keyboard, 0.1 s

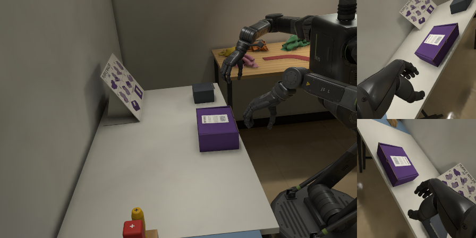R 218 574 1514, -4 100 -3, -84 -5 -54, 50, tips 16 14 125, 21 79 125, 4 80 125, -13 80 121, -28 82 110. L 242 573 1036, -5 100 2, 89 5 -45, 49, tips 15 -15 125, 21 -79 126, 4 -79 126, -13 -80 121, -27 -82 109. Base. Camera 1546, -4 45 89, 100 10 0

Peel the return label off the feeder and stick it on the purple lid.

esc
